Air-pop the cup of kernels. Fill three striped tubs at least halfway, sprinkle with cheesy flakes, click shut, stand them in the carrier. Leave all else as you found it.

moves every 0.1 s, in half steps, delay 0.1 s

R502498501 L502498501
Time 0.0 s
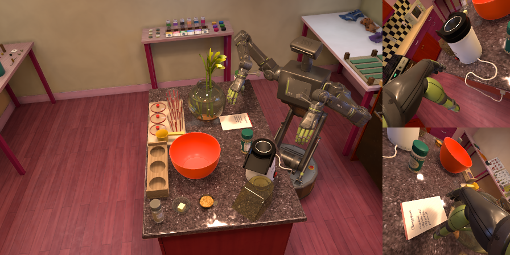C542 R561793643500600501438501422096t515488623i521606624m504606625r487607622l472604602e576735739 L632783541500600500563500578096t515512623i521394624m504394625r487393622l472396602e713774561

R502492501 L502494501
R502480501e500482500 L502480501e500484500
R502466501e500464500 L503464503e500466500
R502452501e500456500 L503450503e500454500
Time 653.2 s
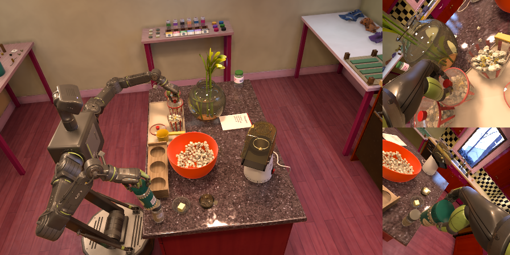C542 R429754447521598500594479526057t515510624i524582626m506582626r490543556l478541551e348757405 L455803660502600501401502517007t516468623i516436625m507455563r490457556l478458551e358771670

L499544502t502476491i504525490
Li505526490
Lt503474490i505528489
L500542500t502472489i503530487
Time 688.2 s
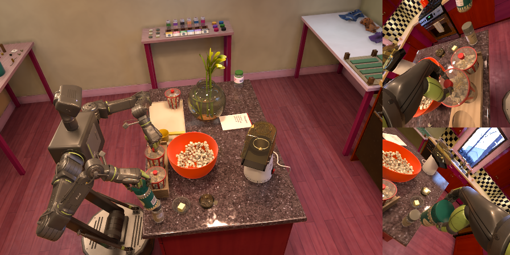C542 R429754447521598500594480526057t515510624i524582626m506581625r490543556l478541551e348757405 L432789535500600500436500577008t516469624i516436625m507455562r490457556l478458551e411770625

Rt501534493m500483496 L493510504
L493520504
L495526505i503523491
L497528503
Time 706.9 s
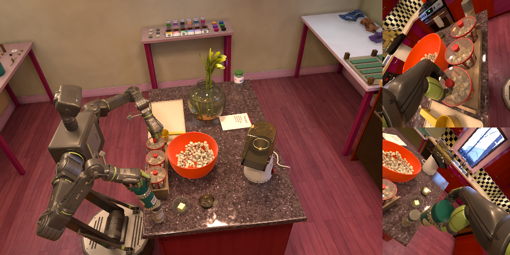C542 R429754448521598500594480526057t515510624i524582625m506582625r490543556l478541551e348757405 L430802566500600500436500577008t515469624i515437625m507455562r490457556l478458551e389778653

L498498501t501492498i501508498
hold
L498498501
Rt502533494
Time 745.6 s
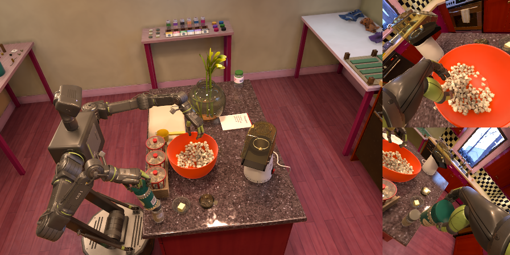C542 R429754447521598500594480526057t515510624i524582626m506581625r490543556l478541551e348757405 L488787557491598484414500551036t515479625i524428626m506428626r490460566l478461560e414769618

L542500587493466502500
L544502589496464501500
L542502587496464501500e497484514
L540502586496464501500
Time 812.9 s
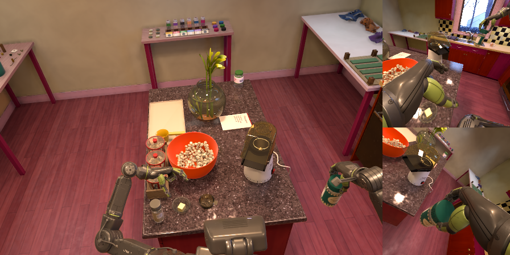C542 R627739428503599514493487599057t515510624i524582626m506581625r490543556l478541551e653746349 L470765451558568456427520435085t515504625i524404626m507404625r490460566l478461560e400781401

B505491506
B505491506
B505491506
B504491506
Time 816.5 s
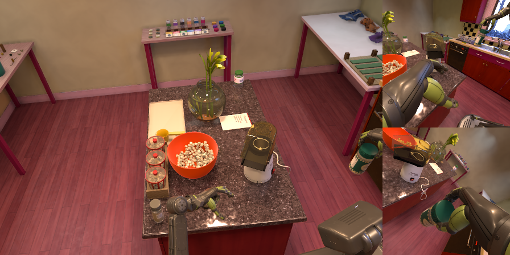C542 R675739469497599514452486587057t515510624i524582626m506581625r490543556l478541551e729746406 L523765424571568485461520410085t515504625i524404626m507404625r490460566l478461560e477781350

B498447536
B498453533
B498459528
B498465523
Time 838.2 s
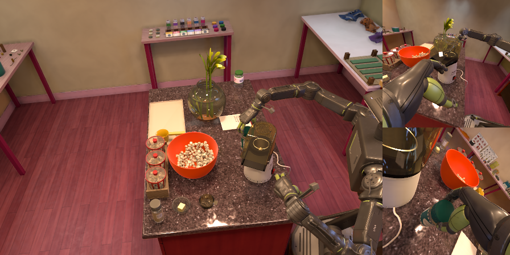C542 R565796568500600500410500456057t515510624i524582626m506581625r490543556l478541551e657757604 L593765449549568554559520422085t515504625i524404626m507404625r490460566l478461560e638781375

R502506502
hold
hold
hold
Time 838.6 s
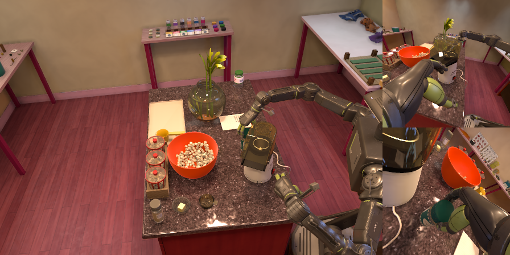C542 R564798569500600500410500456057t515510624i524582626m506581625r490543556l478541551e657759604 L593765449549568554559520422085t515504625i524404626m507404625r490460566l478461560e638781375

hold
hold
R504496504
hold
hold
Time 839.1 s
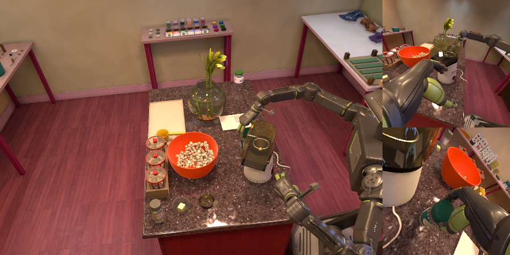C542 R565798569500600500410500456057t515510624i524582626m506581625r490543556l478541551e657759604 L593765449549568554559520422085t515504625i524404626m507404625r490460566l478461560e638781375

hold
hold
R502500502500494500500
R502504502500484500500
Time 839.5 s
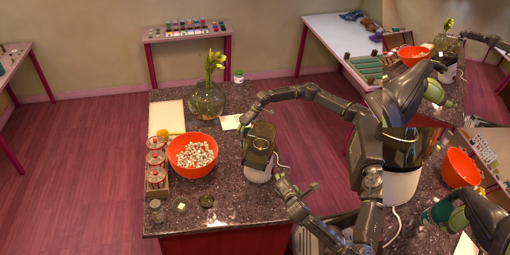C542 R565798569500600500411500455057t515510624i524582626m506581625r490543556l478541551e657758604 L593765449549568554559520422085t515504625i524404626m507404625r490460566l478461560e638781375

R504506502500482500500
R504508502500484500500
R504508500500490500500
R504506500
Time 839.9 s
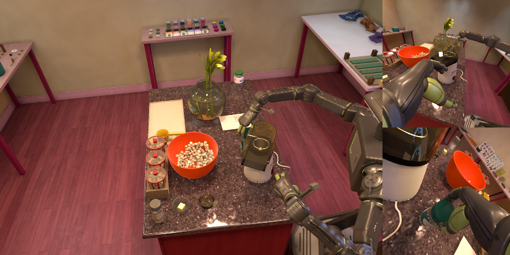C542 R564800569500600500417500445057t515510624i524582626m506581625r490543556l478541551e656761603 L593765449549568554559520422085t515504625i524404626m507404625r490460566l478461560e638781375

R504498502
hold
hold
hold
hold
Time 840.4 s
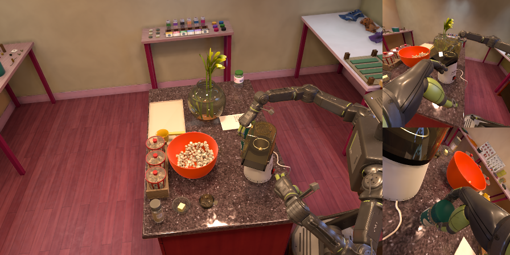C542 R565800569500600500417500444058t515510624i524582626m506582626r490543556l478541551e656761603 L593765449549568554559520422085t515504625i524404626m507404625r490460566l478461560e638781375

hold
Rt501526496i499488499m500488498
Rt500509500i500496500m500496500
Rt500499500i500501500m500501500
Rt500497500i500503500m500503500
Rt500496500i500505500m500505500
R504498500t500487499i500514499m500514499r500500503l500500503
Rt500490500i500510500m500510500r500499503l500499503
Rt500495500i500505500r500498507l501498506
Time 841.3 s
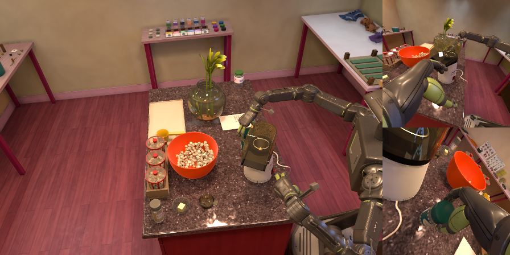C542 R565800569500600500417500444070t515503624i524589626m506588626r490543556l478541551e656761603 L593765449549568554559520422085t515504625i524404626m507404625r490460566l478461560e638781375

Rm501500500r500499503l500499504
R502498502t500502500l500500503
Rr500500502l500500502
hold
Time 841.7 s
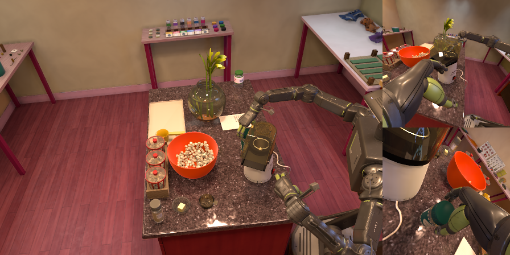C542 R565800569500600500417500444081t515499624i524594626m507594625r490541561l478540557e656761603 L593765449549568554559520422085t515504625i524404626m507404625r490460566l478461560e638781375

hold
R504488502r500500502l501500501
R504476500
R508456498498500500500r500500502
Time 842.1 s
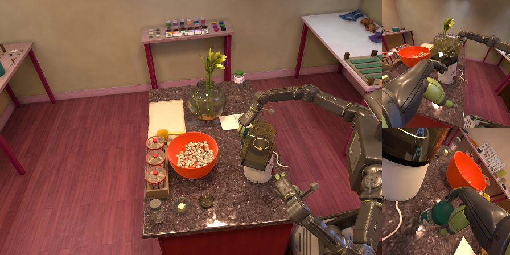C542 R565799569500600500417500444080t515499624i524594626m507594625r490541564l479540559e656761603 L593765449549568554559520422085t515504625i524404626m507404625r490460566l478461560e638781375

R516440493l500499501
R526424489r500499501
R537418483
R551426474e522462513
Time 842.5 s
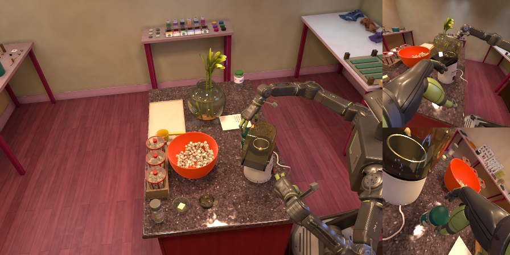C542 R568785567500600500417500444080t515499624i524594626m507594625r490540566l479539560e657756603 L593765449549568554559520422085t515504625i524404626m507404625r490460566l478461560e638781375

R563440468e531466519
R575456459e537474523
R585468455
R588474453
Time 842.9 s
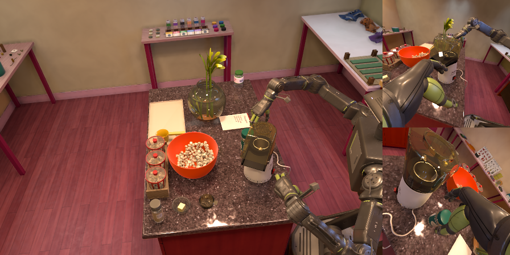C542 R583774559500600500417500444080t515499624i524594626m507594625r490540566l479539560e664749608 L593765449549568554559520422085t515504625i524404626m507404625r490460566l478461560e638781375

R588476451
R584476453498498500500
R579478457
R561482468e520486507
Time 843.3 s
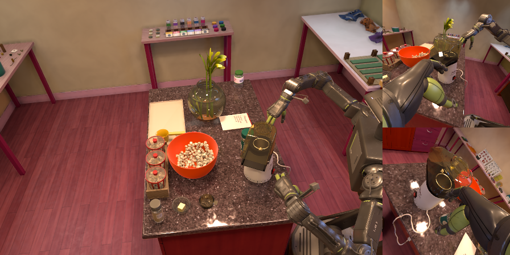C542 R601769548499600500417500444080t515499624i524594626m507594625r490540566l479539560e672746612 L593765449549568554559520422085t515504625i524404626m507404625r490460566l478461560e638781375

R539488479e512484502
R520494491
hold
hold
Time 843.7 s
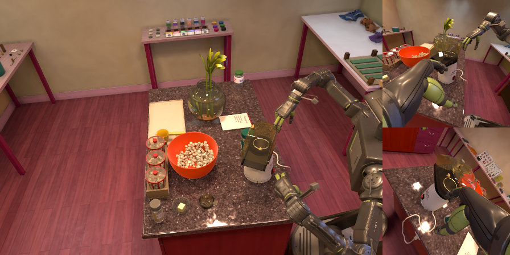C542 R608768544500600500417500444080t515499624i524594626m507594625r490540566l479539560e675743613 L593765449549568554559520422085t515504625i524404626m507404625r490460566l478461560e638781375

hold
R504498500
hold
hold
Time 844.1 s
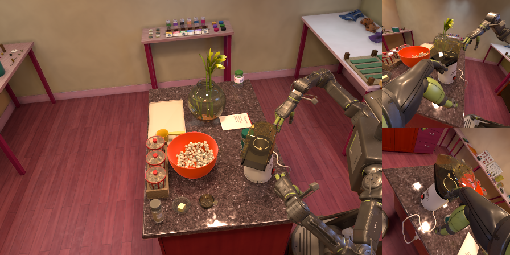C542 R608768544500600500417500444080t515499624i524594626m507594625r490540566l479539560e675743613 L593765449549568554559520422085t515504625i524404626m507404625r490460566l478461560e638781375

hold
hold
hold
hold
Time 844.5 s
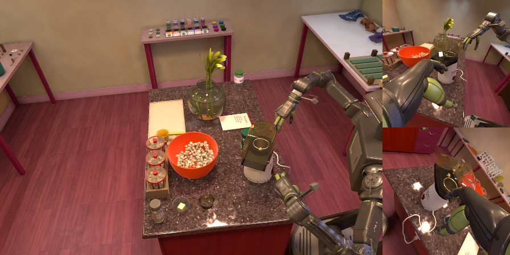C542 R608768544500600500417500444080t515499624i524594626m507594625r490540566l479539560e675743613 L593765449549568554559520422085t515504625i524404626m507404625r490460566l478461560e638781375

hold
hold
hold
hold
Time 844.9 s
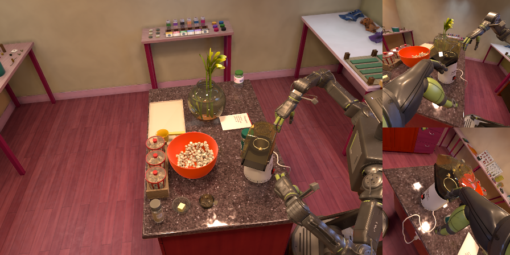C542 R608768544500600500417500444080t515499624i524594626m507594625r490540566l479539560e675743613 L593765449549568554559520422085t515504625i524404626m507404625r490460566l478461560e638781375

done
